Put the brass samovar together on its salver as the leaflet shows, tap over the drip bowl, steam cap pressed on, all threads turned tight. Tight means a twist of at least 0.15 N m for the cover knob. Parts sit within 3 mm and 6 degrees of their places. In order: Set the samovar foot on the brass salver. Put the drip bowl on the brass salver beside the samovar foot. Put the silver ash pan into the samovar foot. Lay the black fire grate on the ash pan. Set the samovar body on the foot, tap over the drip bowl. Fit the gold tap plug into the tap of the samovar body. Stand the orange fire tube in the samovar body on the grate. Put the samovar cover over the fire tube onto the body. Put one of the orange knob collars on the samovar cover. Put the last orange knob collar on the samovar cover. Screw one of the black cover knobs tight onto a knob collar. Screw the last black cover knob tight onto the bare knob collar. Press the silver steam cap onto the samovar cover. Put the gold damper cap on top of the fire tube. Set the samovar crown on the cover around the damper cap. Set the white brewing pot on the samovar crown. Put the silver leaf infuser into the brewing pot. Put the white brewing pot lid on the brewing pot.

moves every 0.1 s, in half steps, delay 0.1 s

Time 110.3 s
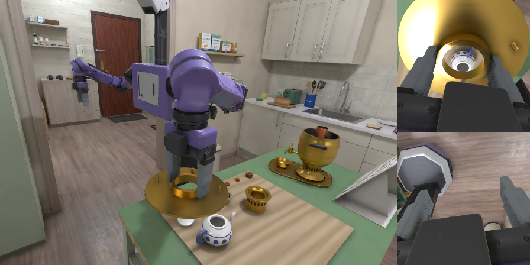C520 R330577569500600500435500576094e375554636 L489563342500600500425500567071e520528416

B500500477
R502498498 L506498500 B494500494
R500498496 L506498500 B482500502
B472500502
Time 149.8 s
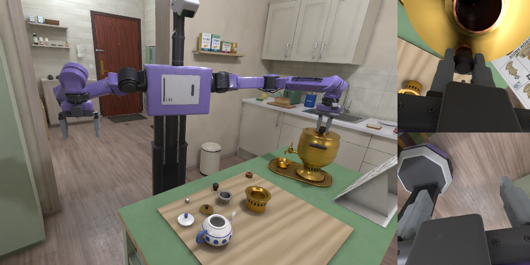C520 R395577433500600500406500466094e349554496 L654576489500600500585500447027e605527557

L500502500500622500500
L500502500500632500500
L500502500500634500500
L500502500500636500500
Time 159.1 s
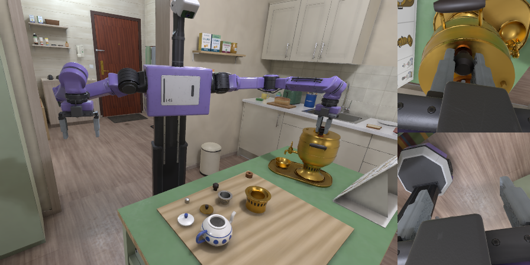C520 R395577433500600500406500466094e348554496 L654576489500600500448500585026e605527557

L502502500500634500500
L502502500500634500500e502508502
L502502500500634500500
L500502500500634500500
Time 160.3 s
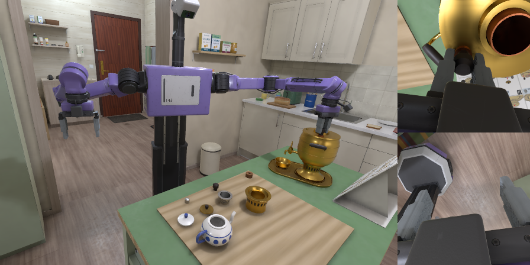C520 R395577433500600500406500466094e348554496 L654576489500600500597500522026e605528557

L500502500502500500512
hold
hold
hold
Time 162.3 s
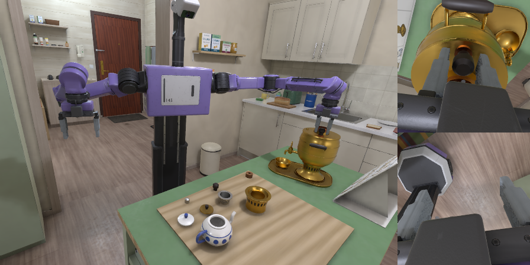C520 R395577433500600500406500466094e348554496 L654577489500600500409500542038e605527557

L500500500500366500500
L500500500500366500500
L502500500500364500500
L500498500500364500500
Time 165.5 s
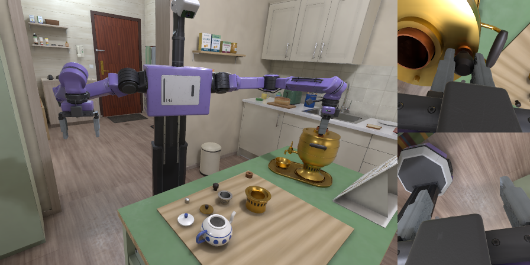C520 R395577433500600500406500466094e348554496 L654577489500600500435500424026e605527557

L500500502500634500500
L500500502500634500500
L500500502500634500500
L500500500500634500500
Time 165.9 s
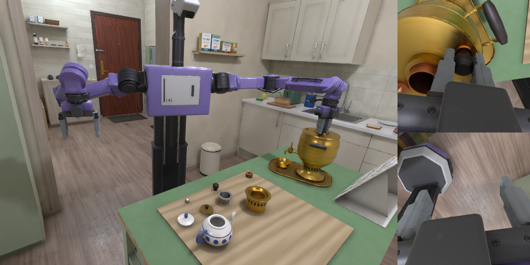C520 R395577433500600500406500466094e348554496 L654577489500600500400500493026e605527557

L500500500500634500500
L500500500500634500500
L500500500500634500500
L500500500500634500500e502508500
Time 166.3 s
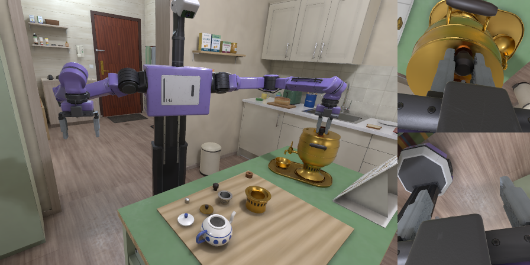C520 R395577433500600500406500466094e349554496 L654577489500600500425500566026e605527557

L500500500500634500500
L500500500500636500500
L500500500500636500500
L500500500500634500500
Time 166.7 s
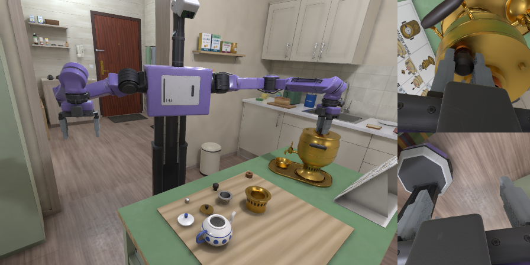C520 R395577433500600500406500466094e348554496 L654577489500600500495500600026e605528557

L500500500500634500500
L500500500500634500500
L500500500500634500500
L500500500500634500500
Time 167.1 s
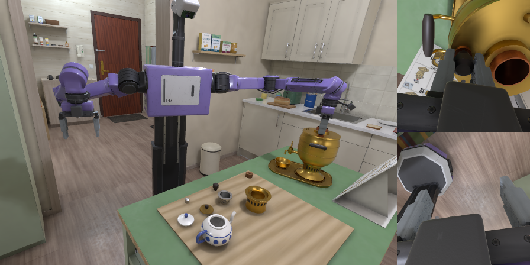C520 R395577433500600500406500466094e348554496 L654577489500600500568500573026e605528557

L500500500500628500500
L500500500500590500500
L500500500500548500500
hold
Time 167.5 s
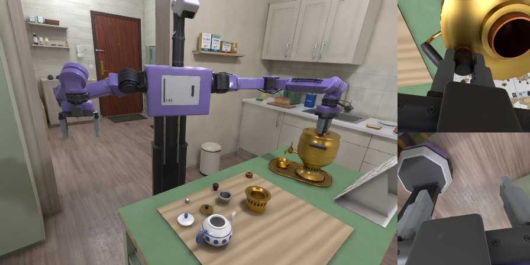C520 R395577433500600500406500466094e348554496 L654577489500600500597500524026e605528557

hold
hold
L498500500500500500512
hold
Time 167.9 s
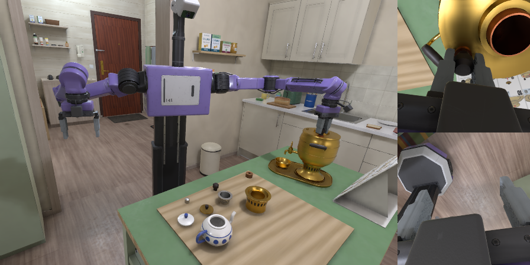C520 R395577433500600500406500466094e348554496 L654577489500600500598500522038e605528557

hold
L500500500
L500500500500492500500
L500500500500456500500
L500500500500414500500
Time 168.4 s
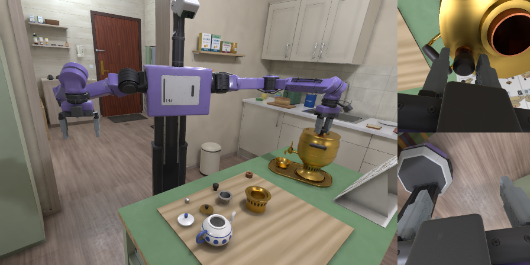C520 R395577433500600500406500466094e348554496 L654577489500600500597500524038e605528557

L500500500500382500500
L500500500500368500500
L500500500500366500500e502502500
L500500500500366500500
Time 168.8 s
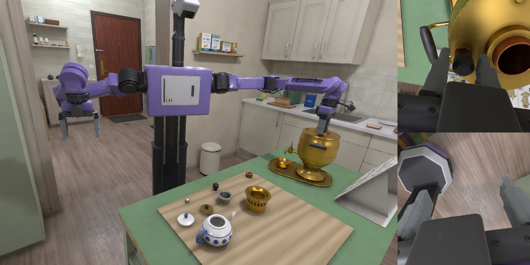C520 R395577433500600500406500466094e348554496 L654577489500600500561500579038e605528557

L500500500500366500500
L500500498500366500500
L500500500500366500500
L500500500500366500500
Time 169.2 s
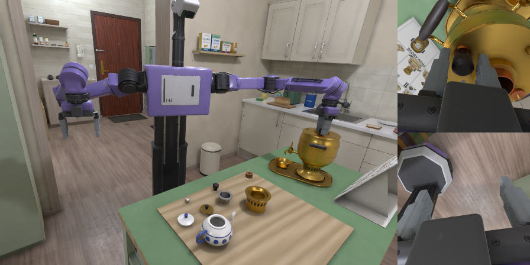C520 R395577433500600500406500466094e348554496 L654577489500600500486500599038e605528557

L500500500500366500500
L500500500500366500500
L500498500500366500500e502504500
L500498500502366500500
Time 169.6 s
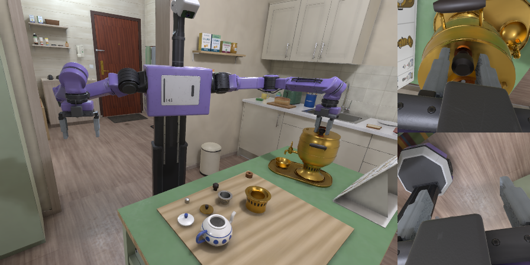C520 R395577433500600500406500466094e348554496 L654577489500600500419500559038e605527557

L500500500502364500500
L500500500500364500500
L500500500500366500500
L500500500500366500500
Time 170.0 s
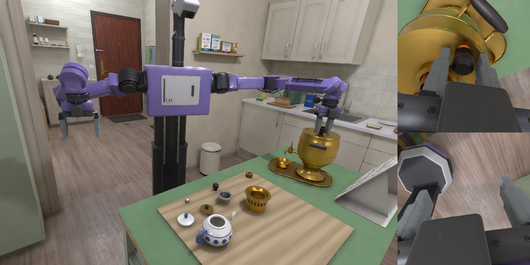C520 R395577433500600500406500466094e348554496 L654577489500600500401500483038e605527557

L500500500500366500500
L500500500500366500500
L500500500500366500500
L500500500500366500500
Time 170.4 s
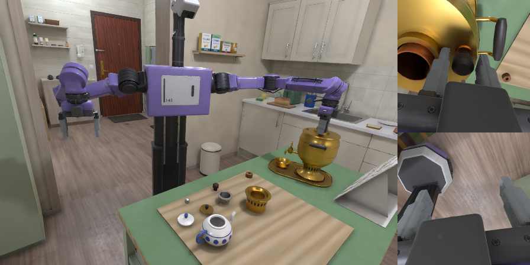C520 R395577433500600500406500466094e348554496 L654577489500600501443500418038e605527557

L500498500498366500500
L500500502498366500500e502504504
L500500502500366500500
L500500502500366500500
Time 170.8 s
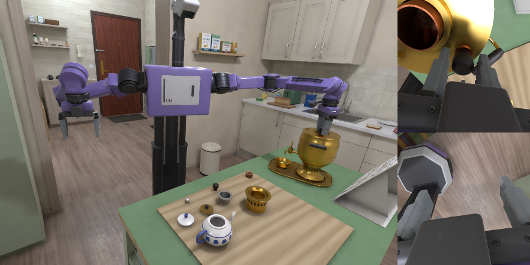C520 R395577433500600500406500466094e348554496 L654577489500600500519500402038e605527557

L500500500500366500500
L500498500500372500500
L500500500500410500500
L500498500500452500500
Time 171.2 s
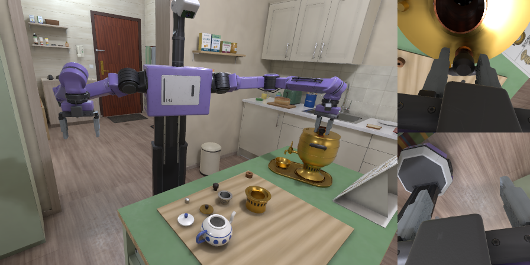C520 R395577433500600500406500466094e348554496 L654577489500600500582500443038e605526557

hold
L498500500500498500462
hold
hold
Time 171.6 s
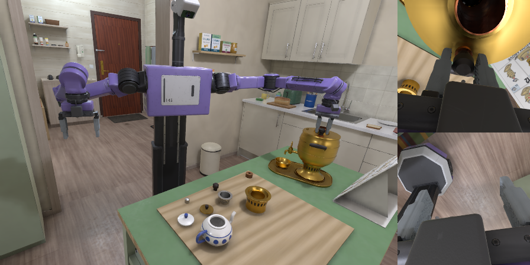C520 R395577433500600500406500466094e348554496 L654577489500600500589500454026e605526557

hold
L500500500500508500500
L500500500500542500500
L500500500500580500500
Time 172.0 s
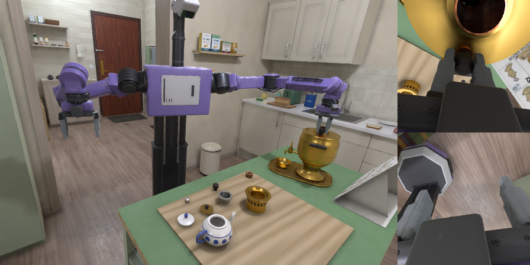C520 R395577433500600500406500466094e348554496 L654577489500600500585500448026e605526557

L500502500500610500500
L500502500500620500500
L500502500500624500500
L500502500500624500500
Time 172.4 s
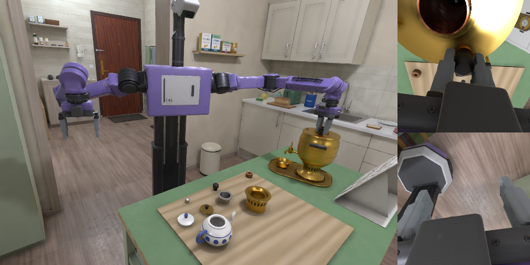C520 R395577433500600500406500466094e348554496 L654577489500600500534500406026e605526557

L500502500500624500500e502508500
L500502500500624500500
L500502500500624500500
L500502500500624500500
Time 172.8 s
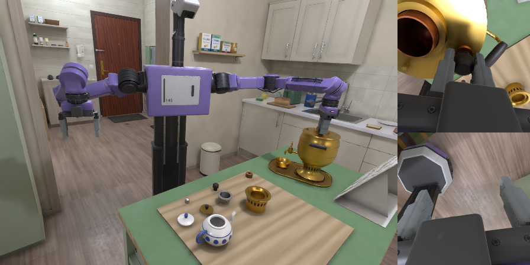C520 R395577433500600500406500466094e348554496 L654577489500600500462501407026e605527557

L500502500500624502500
L500502500500622502500
L500502500500612502500
L500502500500600500500
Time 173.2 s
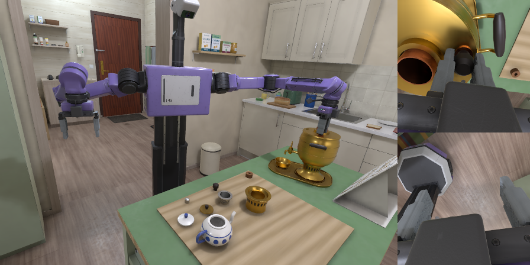C520 R395577433500600500406500466094e348554496 L654577489500600500411500455026e605527557

L500502500500590500500
L500502500500586500500
L500502500500586500500
L502502498500586500500
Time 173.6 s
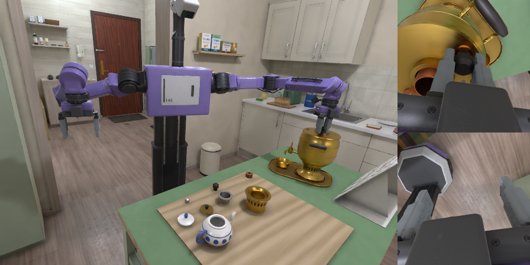C520 R395577433500600500406500466094e348554496 L654577489500600500400500505027e605527557

L502502498500586500500
L504502500500582500500
L504502502500558500500
hold
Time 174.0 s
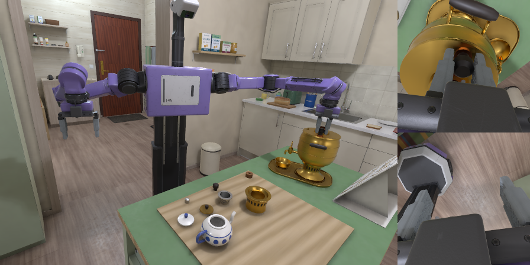C520 R394577433500600500406500466094e348554496 L653577489500600500413500549027e605527557

L504502502500510500500
hold
L504502502
L504502502500500500512
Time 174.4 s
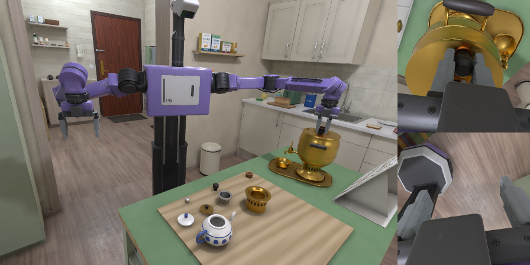C520 R394577433500600500406500466094e348554496 L653577489499600500415500553026e605527557

L504502500
hold
hold
L500496500
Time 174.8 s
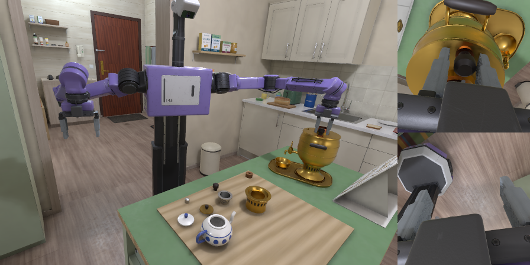C520 R395577433500600500406500466094e348554496 L654577489499600500415500553038e605527557

L498482500
L498464500
L496434498e500494494
L488412497500498500500
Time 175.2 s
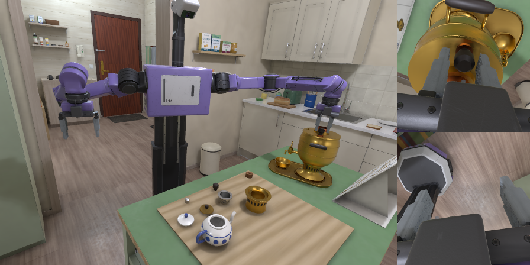C520 R395577433500600500406500466094e348554496 L654572489500600500415500553038e605526557

L463414491500492500500
L437436483500486500500
L412482476502476500500
L398522473502470500510
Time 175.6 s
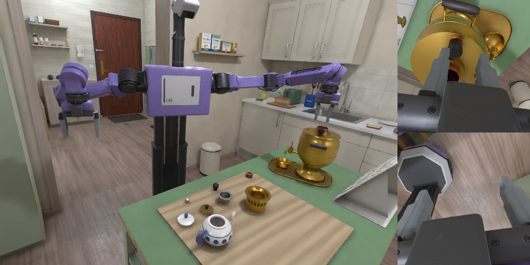C520 R395577433500600500406500466094e348554496 L645560487500600499412500547038e605525558

L388552470502464500500
L384564470500462502500
L382568467500460502500
L380568467500460502500
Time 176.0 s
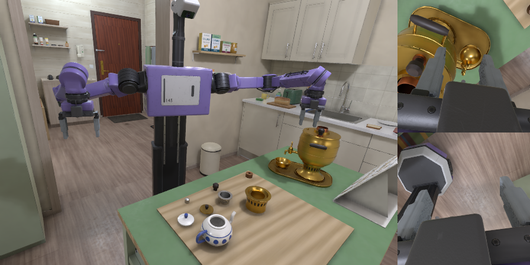C520 R395577433500600500406500466094e348554496 L626570482501600500404501527048e604528562

L380566467500462502500
L380566469500462502500
L382566469500462502500
L380568469498460502500
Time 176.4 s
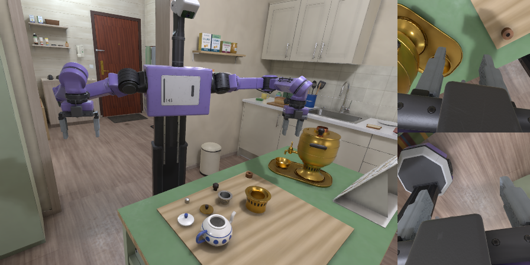C520 R395577433500600500406500466094e348554496 L604582476501600501400501501048e605528560

L380568469498460502500e505498458
L380566467498460502500e505502452
L380566467500462502500e504498440
L382566467500462502500
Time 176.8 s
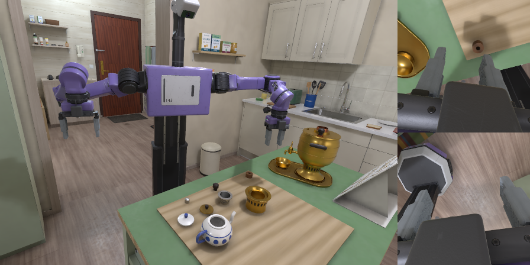C520 R395577433500600500406500466094e348554496 L586592471501600500402501481048e605528552

L380566469500462502500
L380566469498460502500
L380566469498460502500
L380566469498460502500e481504400
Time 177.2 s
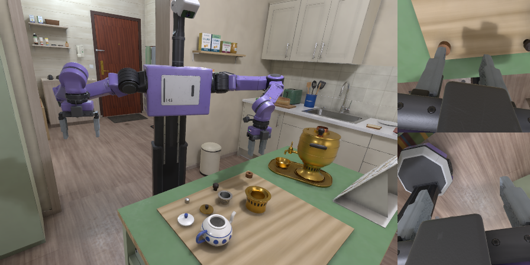C520 R395577433500600500406500466094e349554496 L566603466501600501409501459048e604526537

L382566469498462502500e472510394
L382568469500462502500e466516393
L382568469500462502500e456518391
L384566470500462502500e446522392
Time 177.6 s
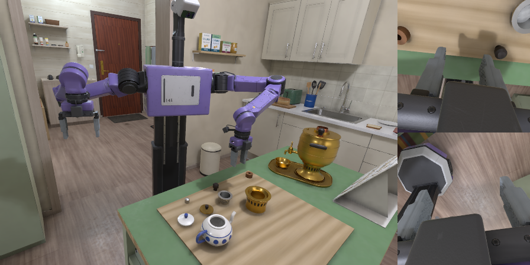C520 R395577433500600500406500466094e348554496 L546614460501600501420501440048e598528518

L394562474498468502500e447526406
L411558478498474502500e449526426
L439552486498484502500e460530447
L463548491
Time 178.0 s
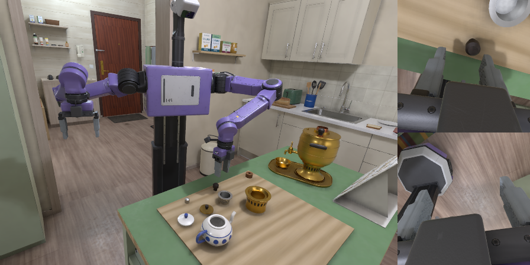C520 R395577433500600500406500466094e349554496 L531624456500600501431501427048e589532503

L480536497498496500500
L490526497
hold
hold
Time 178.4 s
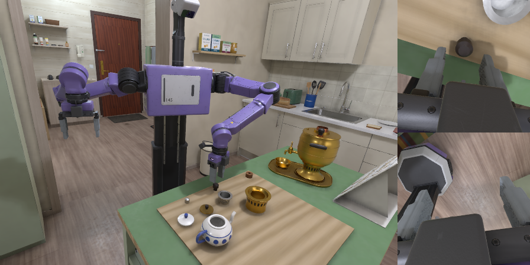C520 R395577433500600500406500466094e349554496 L528629456500600500433500426048e587535501

hold
hold
L500516502
L500532502
L500546502
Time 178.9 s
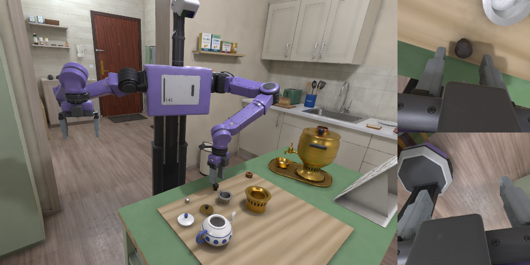C520 R395577433500600500406500466094e349554496 L528632456500600500432500426048e586536500

L500550500e492532495
L500542500
L500530500500500502500
hold
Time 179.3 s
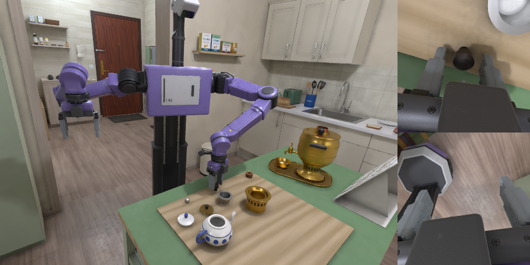C520 R395577433500600500406500466094e348554496 L528639456500600500432500426048e585541499

hold
hold
L500500500
L500500500500500500460
L500500500500500500460
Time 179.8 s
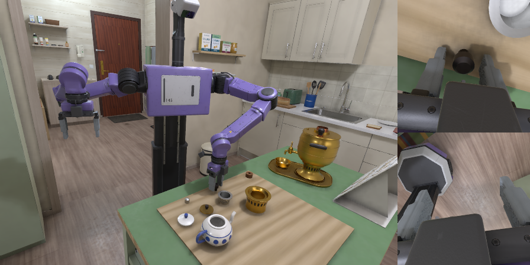C520 R395577433500600500406500466094e348554496 L528640456500600500432500426046e585541500

L500500500500500500469
hold
L500490500
L500474500
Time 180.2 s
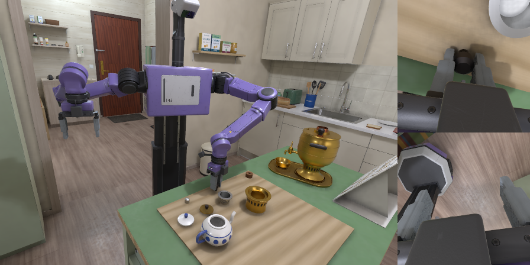C520 R395577433500600500406500466094e348554496 L528640456500600500432500426027e585541500

L510450501500498500500
L528426502500496500500e526460526
L556416504500488500500e543452547
L586418504500478500500e549452566
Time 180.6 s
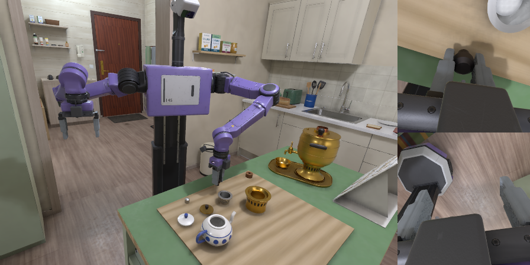C520 R395577433500600500406500466094e349554496 L532629456500600500434499425027e589535504

L608426508502468500500e553458578
L620432511502462498500e550464586
L621434515502460498500e546470592
L623434519500458498500e539474595
